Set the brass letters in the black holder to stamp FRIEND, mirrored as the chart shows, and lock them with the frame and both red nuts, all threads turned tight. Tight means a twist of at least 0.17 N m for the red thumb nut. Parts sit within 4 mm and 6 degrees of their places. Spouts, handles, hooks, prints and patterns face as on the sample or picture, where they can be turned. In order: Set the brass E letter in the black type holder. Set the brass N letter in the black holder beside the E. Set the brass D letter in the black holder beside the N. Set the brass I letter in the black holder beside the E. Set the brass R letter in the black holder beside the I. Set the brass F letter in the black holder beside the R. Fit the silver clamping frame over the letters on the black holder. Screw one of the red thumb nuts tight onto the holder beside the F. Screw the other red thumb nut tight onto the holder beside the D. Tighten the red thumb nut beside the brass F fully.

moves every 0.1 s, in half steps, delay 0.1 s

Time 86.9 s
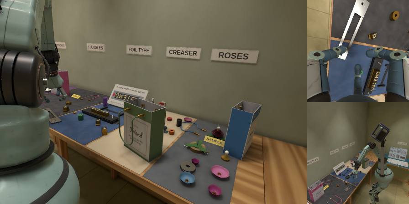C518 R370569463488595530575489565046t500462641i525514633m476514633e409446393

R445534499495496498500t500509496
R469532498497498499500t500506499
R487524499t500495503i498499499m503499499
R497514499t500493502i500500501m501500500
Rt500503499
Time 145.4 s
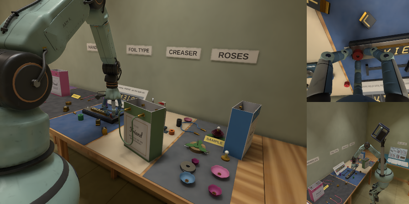C518 R450585460500600500467500594033t500476646i522513647m479512647e443456404

R500500500500504500500t500504500i496497500m504497500
R500500500500512500500
R500500500500532500500t500504500i496498500m504497500
R500500500500554500500t500504501i495498500m505497500
R500500500500578500500t500499500i495498500
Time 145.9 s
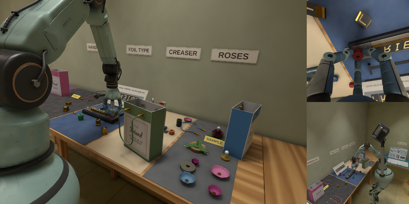C518 R450585459500600500484500599025t500479646i518510647m483510647e443456404

R500500500500596500500t500503499i495497498m505497498
R500500500500604500500t500512494i485492491m514492491
R500502500500604500500t500519490i476487484m523486484
R500500500500604500500t500520489i474487482m526485482
R500498500500606500500t500519490i475488484m525485483
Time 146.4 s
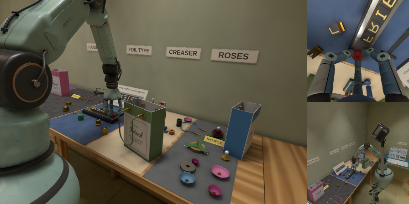C518 R450585460500600500568500573019t500482646i516507646m485509646e443456404

R500498500500604500500
R500498500499604498500
R500498500499606498500i475489484
R500498500502606499500
R500498500502606499500
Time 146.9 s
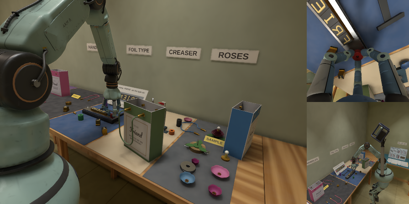C518 R450585459500600500596500473019t500482645i516507646m485509646e443456404

R500498500500606500500
R500498500500604500500
R500498500502596499500
R500498500502560499500
R500498500500522500500
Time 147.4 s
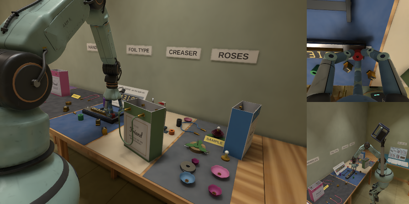C518 R450585459500600500546500411019t500482645i516508646m485509646e443456404

Rt500513494i480494490m519488488
Rt500512494i481494490m518489489
hold
hold
R500498500
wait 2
Rt500506497i490497496m510494495
R500494500t500499500i499500500m501500500
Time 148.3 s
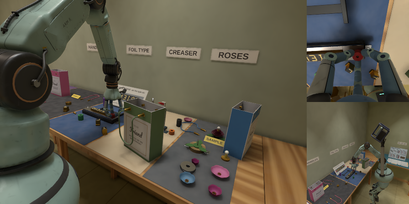C518 R450585459500600500542500409020t500482645i516508646m485509646e443456404

R500484500t500498500i502501500m498501500
R500472500t500496500i503502500m497502500
R505450502t500491500i508505499m492505499
R511436506502494499500t500492501i508505500m492504500
R520444511509472496500
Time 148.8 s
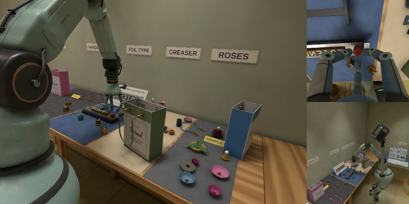C518 R451577460500600501542501409034t500474646i521512646m479513646e443452401

R528460514515452494500
R530476515518440490500t500499500
R529484516518436486500
R526490515517434484500
R526492515516434482500
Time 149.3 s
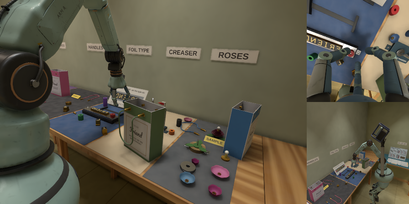C518 R458568464505599516581506441042t500471646i526514646m475514647e444446393

R529494516513434479500
R529496518512434478500
R529498516508434477500
R529498516503434475500
R529498518500434474500
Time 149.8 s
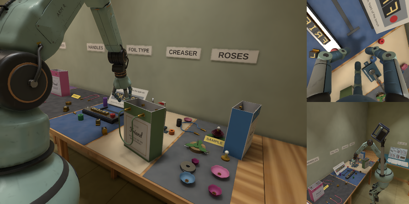C518 R466567469509595531600490500042t500471646i526514646m475514647e446445391

R529500518496434476500
R529500518494434476500
R531500517494434474500
R529500518492434475500
R529500518490436476500
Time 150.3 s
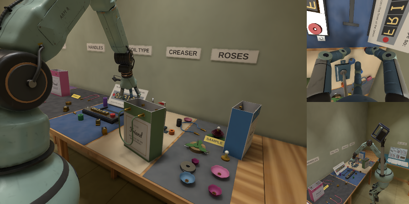C518 R474567474511594533576470558042t500471646i526514646m475514647e449447393

R530502520490434476500
R530502520488434477500
R529502518486434478500
R530502520487434479500
R530504520487434479500
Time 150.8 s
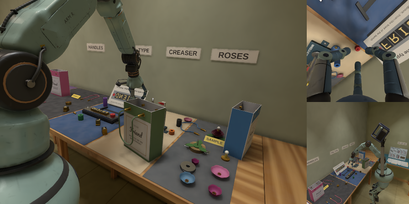C518 R483567480512595529514469594042t500471646i526514646m475514647e453453398

R531506517487434479500
R529508518488434481500
R529510518489436483500
R529516516492444486500
R527518517493454488500
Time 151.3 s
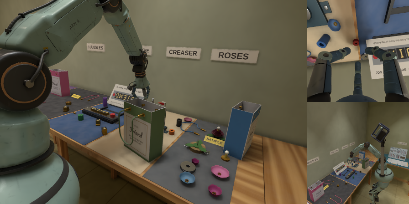C518 R491569484511596526458481589042t500471646i526514646m475514647e456459401

R518522512494472492500
R509522507498486496500
hold
R500504500
hold
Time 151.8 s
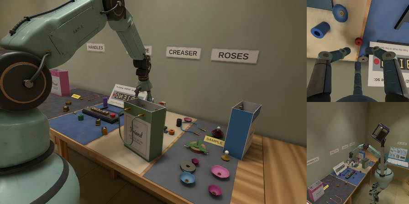C518 R494574486511596525441486579042t500471646i526514646m475514647e459464405

hold
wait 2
R502508506496500502500t500502499i497499499m504498499
R505518511491500504500t500509497i489494496m512493495
R505532517482500508500t500503499i496498499m505497498
R505544517474500511500t500509497i488493495m512493495
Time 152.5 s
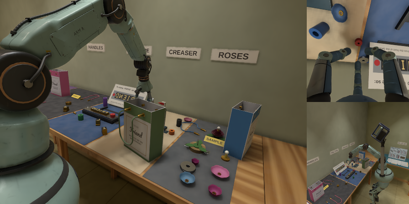C518 R494576488510597522441488580034t500474645i522513645m479512645e460467407

R504550514472500512500t500496502i504503503m494503503
R501550508474500511500
R502546504483500507500
R500540500t500498501
R500528500
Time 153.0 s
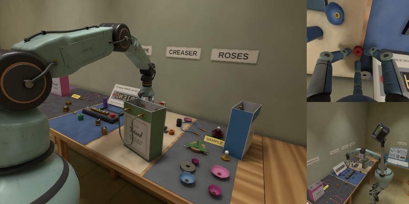C518 R495590490500600499442501581036t500473646i522513647m477513646e464492417

R500516500i501500500
R500508500
hold
hold
Rt500506500i494497500m505497500
Rt500504499i498499499m502499499
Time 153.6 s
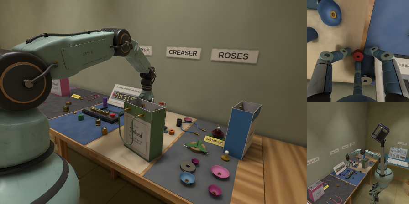C518 R495593490500600500442500581038t500473647i523513647m477513647e464494417

Rt500506498i492495497m508496497
Rt500505500i495497500m504498500
Rt500503501i497498501
Rt500498501i501501501m498501501
Rt500503498i495497497m505497497
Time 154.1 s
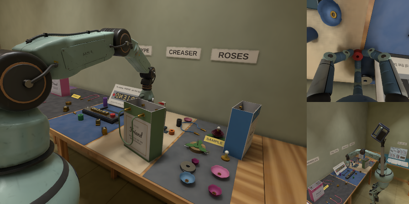C518 R495593490500600500442500581024t500480647i517510647m482510646e464493417

Rt500508495i489493493m511494494
Rt500514494i484490491m516491492
Rt500512495
Ri486492493
hold
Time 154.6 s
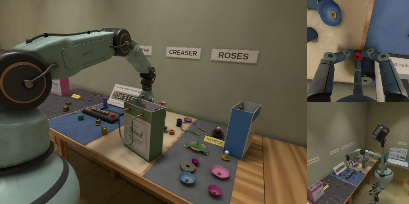C518 R495593490500600500442500581020t500481645i515509645m485509645e464494417

Ri486491493
R500498500t500514494i483489491m516490491
R500488500t500519490i478486485m522487486
R500476500t500520490i477486484m523487485
R497452499
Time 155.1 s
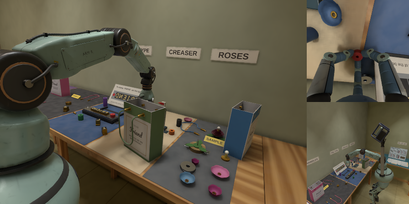C518 R495592490500600500442500581019t500481646i514509645m485509645e464493417

R493432499506496498500
R480422498520484491500i478485485
R464424496532470484500
R449438491536458478500
R442456492532450478500
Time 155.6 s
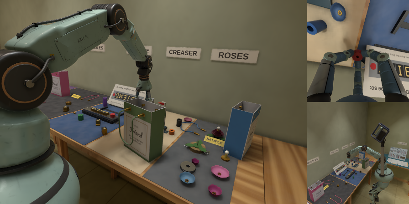C518 R491575490506599514432493573019t500481646i514509645m485509645e459471410

R432472494519444479500
R427484496507442482500
R420492496499440483500
R419498497495438483500
R419500497493438483500
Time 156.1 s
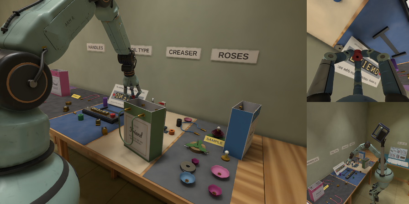C518 R472567489510593535404500528019t500481646i514509645m485509645e448454401

R420500496493440483500
R420500496495438483500
R421500498497438484500
R420500496497438484500i478484485m522486486
R420500496497438484500
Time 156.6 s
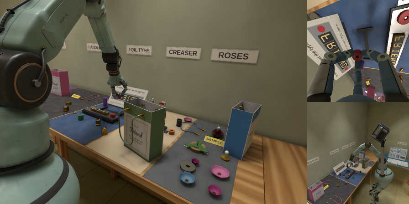C518 R447567488505593536409519464019t500481646i514509645m485509645e438451400

R419500497497438484500
R419500497497438484500
R419500497499438483500
R420502496497438484500
R426504499486442486500
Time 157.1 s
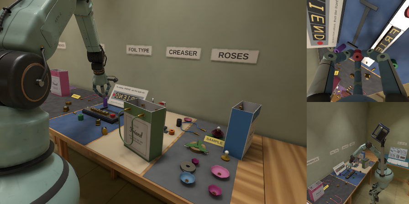C518 R427567487500594535443529423019t500481646i514509645m485509645e431450400

R426508500475444487500
R429516502465450489500
R432524503459458491500
R447538503467470494500
R466546501477482497500
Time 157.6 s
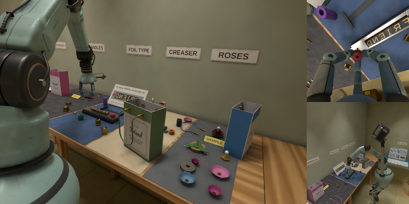C518 R407570487499599510491510401019t500481646i514509645m485509645e422460409

R485540500
R496528500
R500512500
hold
hold
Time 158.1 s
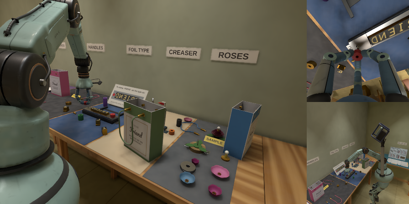C518 R402579486500600500499500400019t500481646i514509645m485509645e418470415

hold
R503502501
R507502501
R508502503
R508502503
R508504503
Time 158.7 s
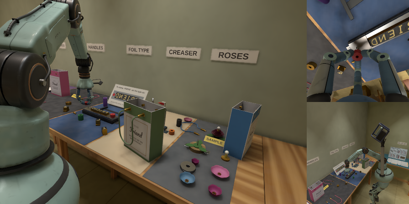C518 R404580487500600500498500400019t500481646i514509645m485509645e419470415

R508504503i479484485m521485486
hold
R502504499
R500506500
R500506500
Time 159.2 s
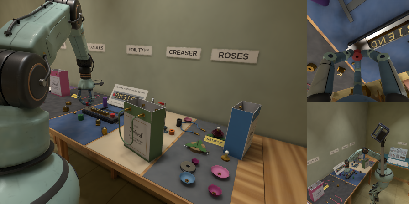C518 R405581487500600500498500400019t500481646i514508645m485508645e419471415

R500506500
R500508500
R500508500
R500508500
R502510499
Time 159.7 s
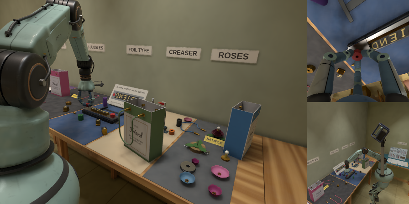C518 R405583487500600500498500400019t500481646i514508645m485508645e419472416

R502512499
R500514500
R500500500
hold
hold
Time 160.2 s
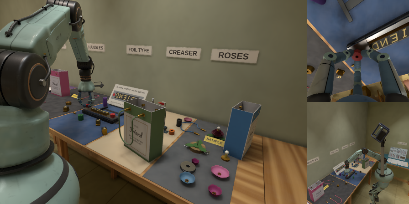C518 R405583487500600500498500400019t500481646i514508645m485508645e419472416

hold
Rt500521489i480483486
hold
hold
hold
R501502502
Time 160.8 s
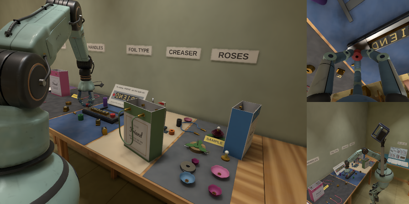C518 R405583487500600500498500400019t500481646i514508645m485508645e419472416

R500504500
R502506499
R501506502
R501506502
R501506502
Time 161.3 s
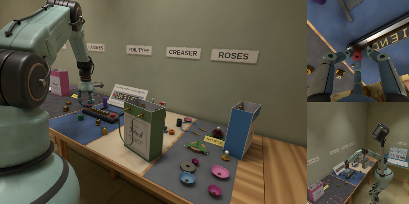C518 R405584487500600500498500400019t500481646i514508645m485508645e419473416

R501506502
hold
hold
R501502502500530500500
R501502502500562500500
R499502503500584500500
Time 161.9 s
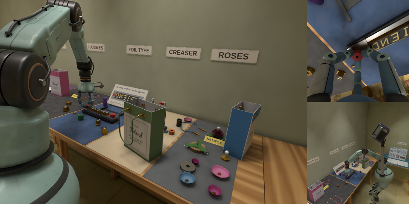C518 R405585487500600500483500401019t500481646i514508645m485508645e419473417

R499500503500598500500
R499500503500606500500
R501500502500606500500
R501500502500606500500
R501502502500608500500
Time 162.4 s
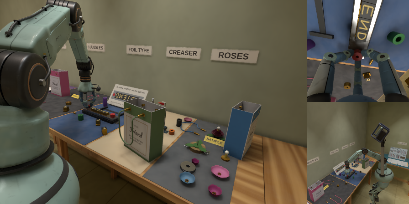C518 R404585487500600500416500445019t500481646i514508646m485509645e419473417

R501502502500608500500
R502500499500606500500
R502500499500606500500
R502502499500606500500
R502502499500606500500
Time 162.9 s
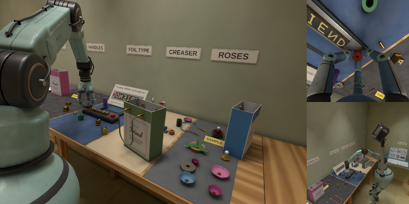C518 R404585487500600500409500541019t500481646i514508646m485509645e419473417

R501500497500606500500
R501500497500606500500
R501502497500608500500
R501502497500608500500
R498500496500606500500
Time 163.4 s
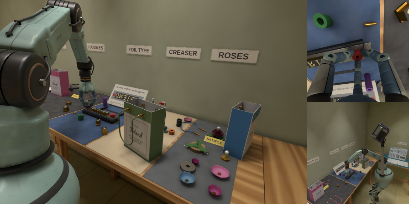C518 R404585488500600500485500599019t500481646i514508646m485509645e419473417

R498502496500606500500
R498502496500606500500
R498500496500606500500
R497500497500606500500
R497502497500608500500
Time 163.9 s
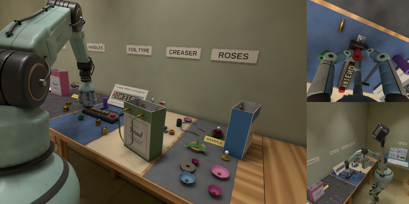C518 R405585488500600500574500567019t500481646i515508646m485509645e419473417

R497502497500606500500
R497500499500606500500
R497500499500606500500
R496502500499606498500
R496502500499606498500
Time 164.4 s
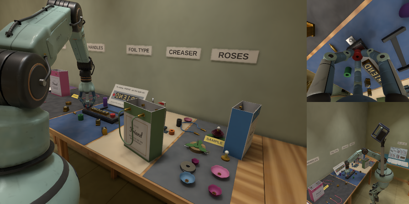C518 R405585487500600500597500474019t500481646i515508646m485509645e419473417

R496500500500606500500
R496500502500600500500
R496502502500564500500
hold
R498500501500504500500t500521489i479483484m520484486
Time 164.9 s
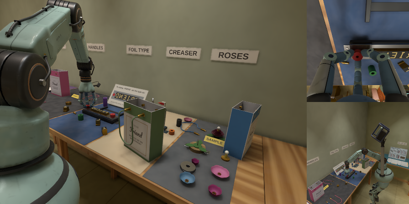C518 R405585487500600500543500410019t500481646i515508646m485509645e419473417

hold
Rt500516492i483487489m516488490
Rt500506498i494495497m506496497
R498502501500498500500t500499500i501500500m499501500
R498502501500496500500t500497500i503501500m497501500
R498502501500488500500t500496500i503501500m497502500
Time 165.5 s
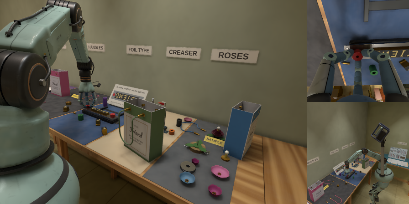C518 R405585487500600500543500410021t500481646i516509646m484510646e419473417

R498502501500466500500
R500500500500442500500t500499500
R500500500500420500500i501500500m499500500
R500500500500404500500
R500500500500396500500i502501500m499500500
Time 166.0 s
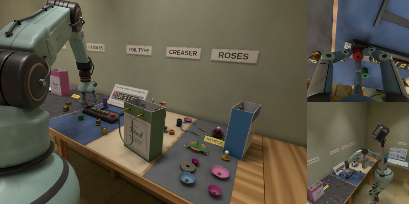C518 R404585487500600500576500435028t500477646i519511646m481512646e419473417

R500500500498394501500t500499500i502501500m498501500
R500500500498396501500t500498501i502501500m498501501
R502500499500398500500i502501500m498501501
R502500499500396500500
R500500500498396501500
